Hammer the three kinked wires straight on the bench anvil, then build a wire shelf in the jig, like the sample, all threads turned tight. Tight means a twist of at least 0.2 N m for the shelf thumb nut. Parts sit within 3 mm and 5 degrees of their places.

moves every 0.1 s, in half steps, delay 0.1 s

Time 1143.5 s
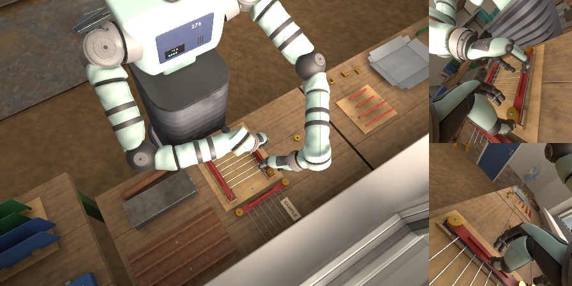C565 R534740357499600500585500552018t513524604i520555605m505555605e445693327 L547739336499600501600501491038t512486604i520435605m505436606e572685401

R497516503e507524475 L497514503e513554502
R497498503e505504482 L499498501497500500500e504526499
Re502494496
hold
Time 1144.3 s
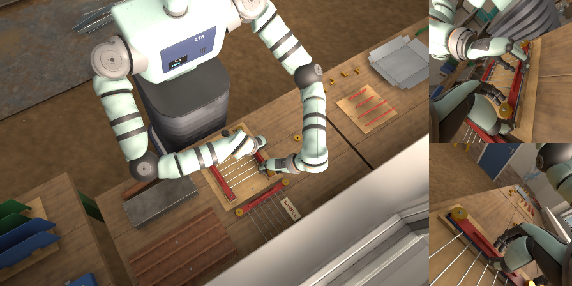C565 R534743357499600500585500552018t513524604i520555605m505555605e446696323 L547742335499600500600500491038t512486604i520435605m505436606e574692402

R479442489t500502500i500498500m500498500
R460440477t500506498i500497499m500498499
R439458466t500499500i500500501m500500501
R424482455
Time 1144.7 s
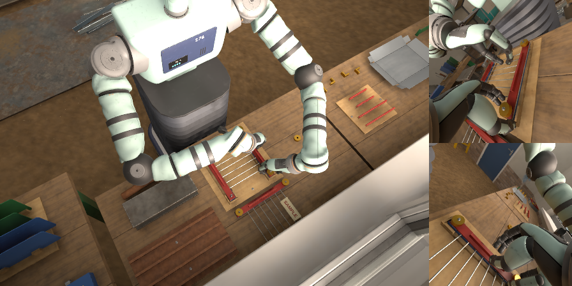C565 R530732354500600500585500552013t513527604i520552605m505553605e442689318 L547742335499600500600501491038t512486604i520435605m505436606e574692402

R417494451500498500500
R417498451
R420500451
R426504454
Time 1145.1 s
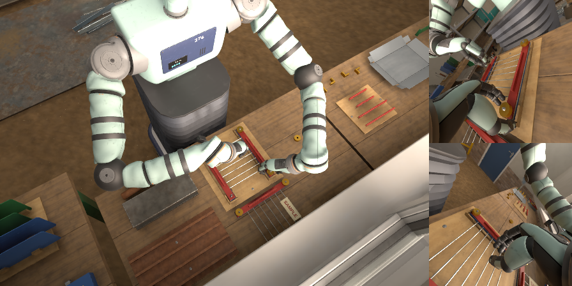C565 R511730342500600500585500553014t513526604i520553606m505553606e418685313 L547742335499600500600501491038t512486604i520435605m505436606e574692402

R437514463
R450524472500500500500
R472532485
R490532495
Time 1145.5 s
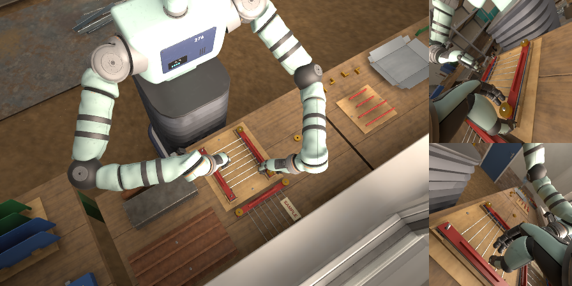C565 R498734335501600500585499553014t513526604i520553606m505553606e407686315 L547742335500600500600500491038t512486604i520435605m505436606e574692402

R499520501
hold
hold
hold
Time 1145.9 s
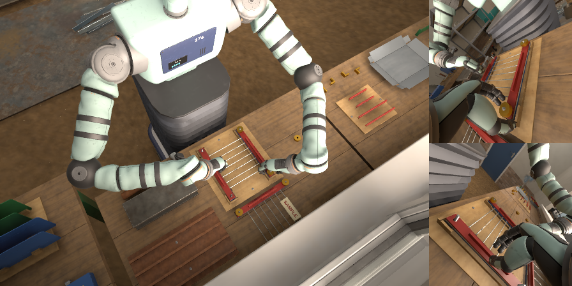C565 R498738334500600500585500553014t513526604i520553606m505553606e407687316 L547742335500600500600500491038t512486604i520435605m505436606e574692402

hold
hold
hold
R503498503
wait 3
R500506506
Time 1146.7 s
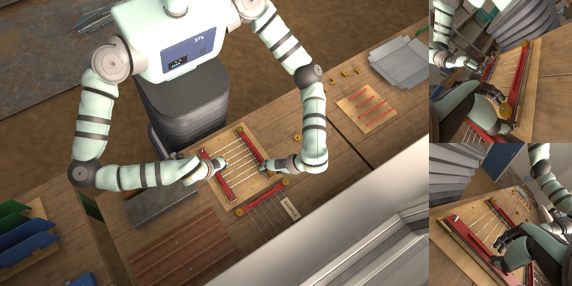C565 R498738334500600500585500553014t513526604i520553606m505553606e407687316 L547742335499600500600500491038t512486604i520435605m505436606e574692402

R500516508501502499500
R500518506
R500514503
R500506503
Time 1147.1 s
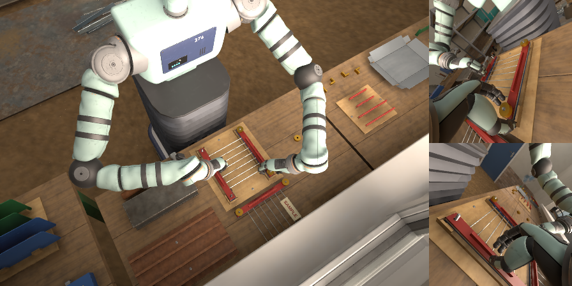C565 R498742335501600501585499552014t513526604i520553606m505553606e407689317 L547742335499600500600500491038t512486604i520435605m505436606e574692402

hold
hold
Rt500501501i500495500m500496500
Rt500503501i500493500m500494500
Rt500504500i500493499m500494499
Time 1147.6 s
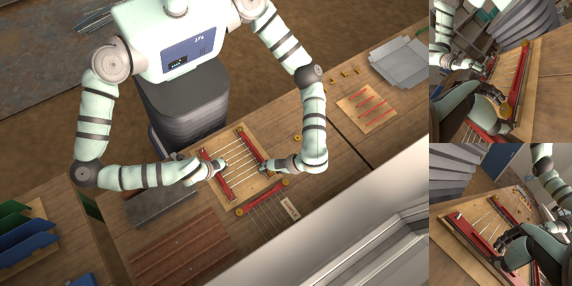C565 R498743335501600501585499552012t513526605i520551606m505551606e407690317 L547742335500600500600500491038t512486604i520435605m505436606e574692402

Rt500506499i500492499m500494499
Rt500506500m500494500
Rt500501500i500499500m500499500
Rt500508497i498496498m500498498
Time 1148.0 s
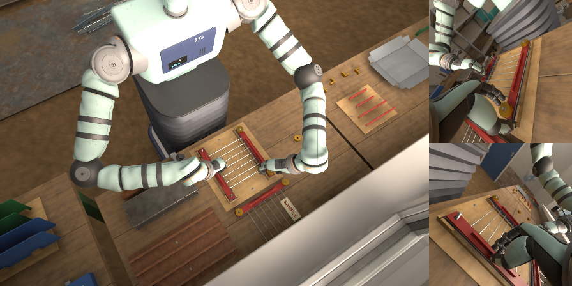C565 R498743335501600501585499552003t513529605i521545606m505545606e407690317 L547742335499600500600500491038t512486604i520435605m505436606e574692402

Rt501516493i497493496m499495495
Rt502520491i497490495m499492495
R500500503
R500502503i498489496m500491496
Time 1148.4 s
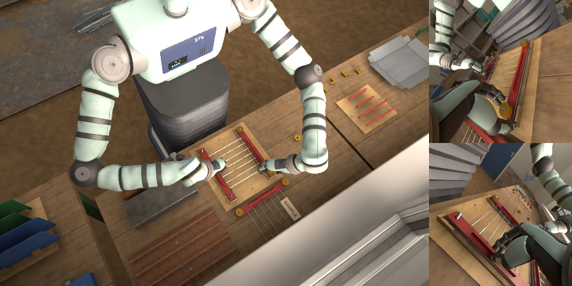C565 R498743335501600501585499552001t513532604i519545605m505545604e407690317 L547743335499600500600500491038t512486604i520435605m505436606e574692402

Rt502518493
hold
hold
hold
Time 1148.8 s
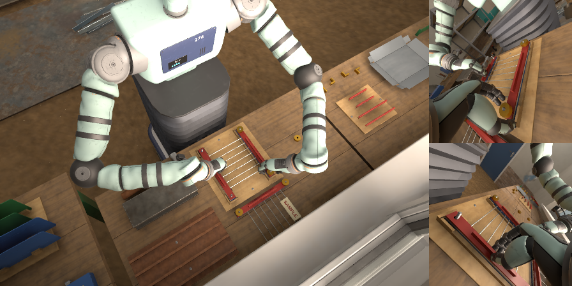C565 R498743336501600501585499552001t513531604i520544605m506544604e407690317 L547742335499600500600500491038t512486604i520435605m505436606e574692402

hold
hold
hold
hold
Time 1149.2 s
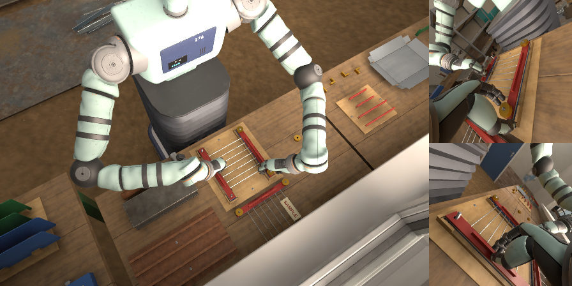C565 R498743336501600501585499552001t513531604i520544605m506544604e407690317 L547742335499600500600500491038t512486604i520435605m505436606e574692402

hold
hold
L504476510
L513458520
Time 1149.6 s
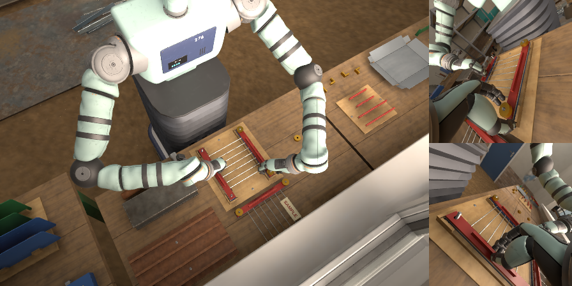C565 R498743336501600501585499552001t513531604i520544605m506544604e407690317 L547742335499600500600501491038t512486604i520435605m505436606e575691403

L535466544
L555482569500498500500
L564492582
Rt503519492 L567496585503498500500
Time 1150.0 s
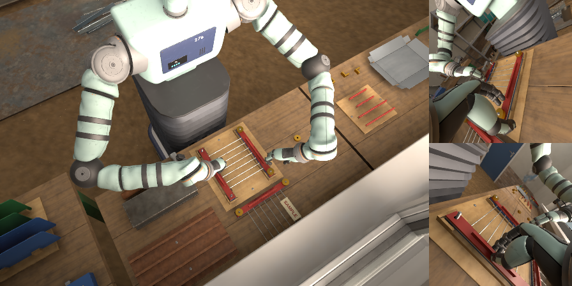C565 R498743336501600501585499552001t513531604i520544605m506544604e407690317 L556736347500600499600500492038t512486604i520435605m505436606e585689417

L567498585
L565500581
L559506574500498500500
L548514562
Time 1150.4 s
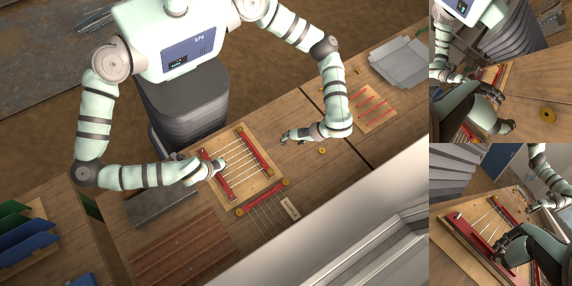C565 R499743336501600501585499552001t513531604i520544605m506544604e407690317 L571736365500600500600500493038t512486604i520435605m505436606e592687434

L529526538
L512532516503500500500
L501522504
hold
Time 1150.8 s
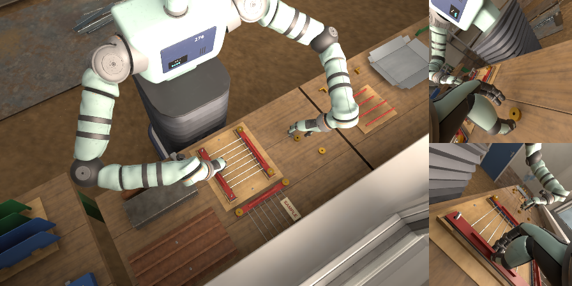C565 R499743336501600501585499552001t513531604i520544605m506544604e407690317 L577742372500600500600500493038t512486604i520435605m505436606e592688438

hold
hold
hold
hold
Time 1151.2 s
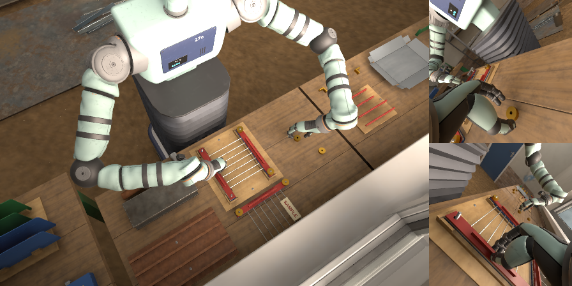C565 R499743336501600501585499552001t513531604i520544605m506544604e407690317 L577743372500600501600500493038t512486604i520435605m505436606e591689438

L499510501
L499522501499498499500
L500524500
L499518501
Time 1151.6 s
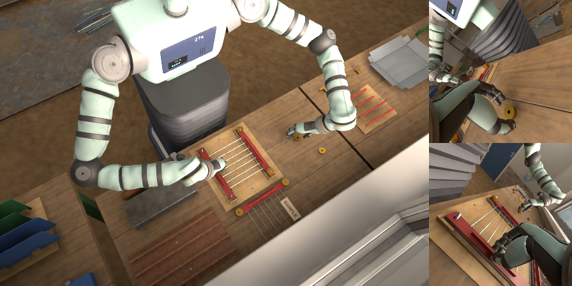C565 R499743336501600501585499552001t513531604i520544605m506544604e407690317 L577746372500600500600500494038t512486604i520435605m505436606e590691438

L499508501
hold
hold
hold
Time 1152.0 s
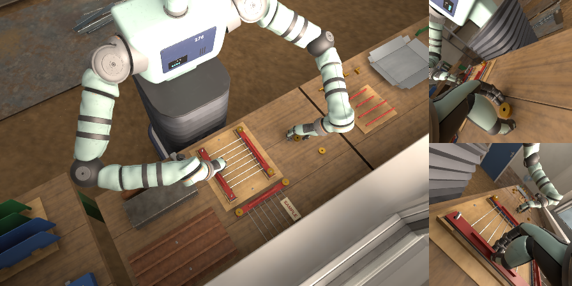C565 R499743336501600501585499552001t513531604i520544605m506544604e407690317 L577748372500600500600500494038t512486604i520435605m505436606e590692438

Lt500495500i500504500m500506499
hold
Li500504500
Lt500497500i500504500m500504500
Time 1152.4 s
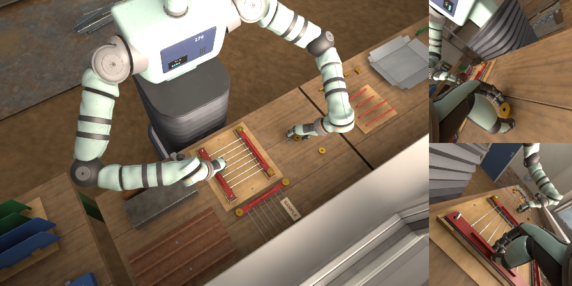C565 R499743336501600501585499552001t513531604i520544605m506544604e407690317 L577748372500600500600500494031t513483604i520439605m505441605e590692438

Lt500497500i500504500m500504500
Lt500497500i500504500m500504500
Lt500497500i500504500m500504500
Lt500496500i500504500m500504500
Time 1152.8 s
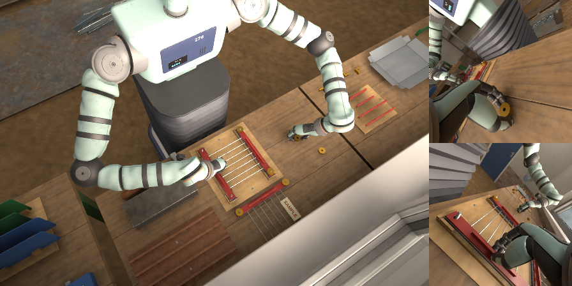C565 R499743336501600501585499552001t513531604i520544605m506544604e407690317 L577748372500600500600500494023t513480604i520443605m505445605e590692438

Lt500501500i500504500m500499500
Lt500499500i500499500m501500500
Lt501489498i499503499m500505498
Lt502481495i499507498m500509497
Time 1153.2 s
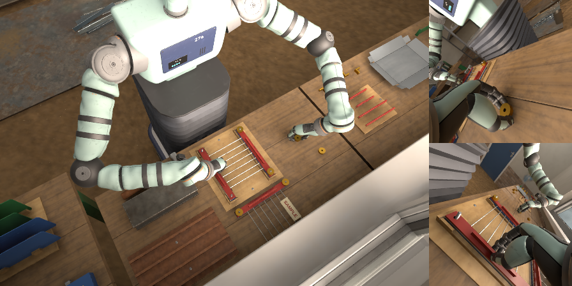C565 R499743336501600501585499552001t513531604i520544605m506544604e407690317 L577748372500600500600500494022t513480604i520445605m505445605e590692438

L499488501t501485496i499507498m499507497
L497468500t501484495i499508498m499508497
L497442500t501483494i498509497m500509496
L499418501t501482494i498510497m500510496
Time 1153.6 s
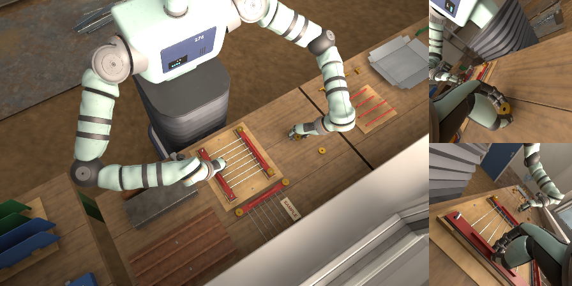C565 R499743336501600501585499552001t513531604i520544605m506544604e407690317 L577745371500600500600500494018t513477604i520445605m505446605e591690438

L486410499500494500500t501481494i498511497m500511496
L466416496501482501500t502478492i498513496m499512495
L448438493501472501500t502475491i498513496m500513495
L437468490499466501500t502475490
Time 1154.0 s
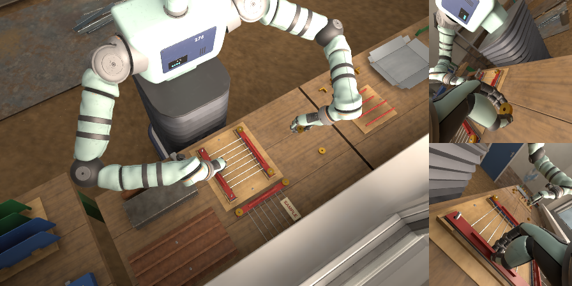C565 R499743336501600501585499552001t513531604i520544605m506544604e407690317 L573728371501600500600499501017t513477604i520446605m505447605e595681440

Rt504519492i498491496m498492496 L433490488499464501500
L428498489500462503500i498513495
L428498489500462503500
L430498488499462501500
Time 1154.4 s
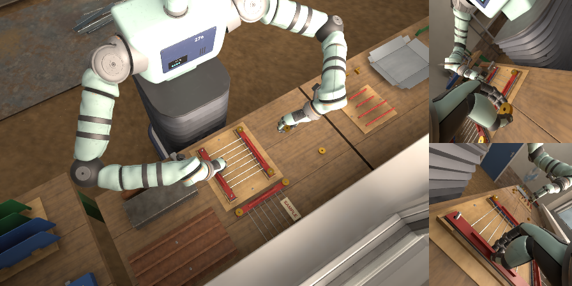C565 R499743336501600501585499552001t514531604i520544605m505544604e407690317 L557724368500600500595499531017t513476604i521446605m506447605e594682444

L430498488500462500500
L430498488500462500500e491524487
L430498488499462501500
L428498489499464501500
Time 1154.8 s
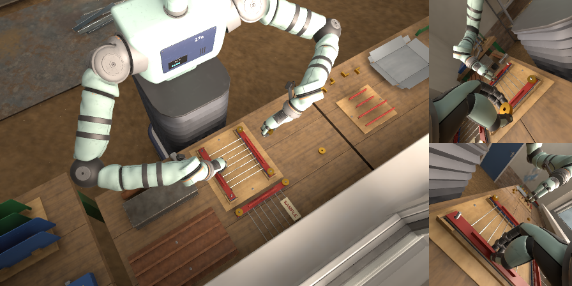C565 R499743336501600501585499552001t514531604i521544605m505544604e407690317 L544724366501600501584499554017t513476604i521446605m506447605e593685442

L430498491500464500500
Rt503519492m499493497 L431496490500462500500
L431496490500462503500
L431498490500462503500
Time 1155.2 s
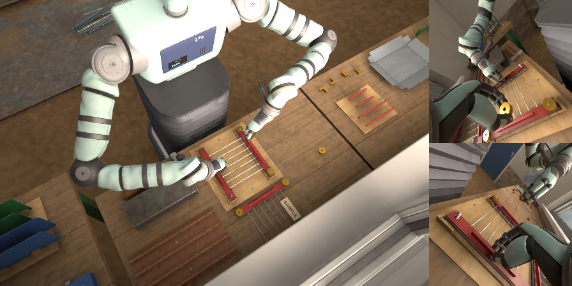C565 R499743336501600501585499552001t514531604i521544605m505545605e407690317 L526724363501600501563499578017t513476604i521446605m506447605e589692432

L431498490500462500500e459542440
L430496488500462500500
L428496489500462500500
L430498491500462500500
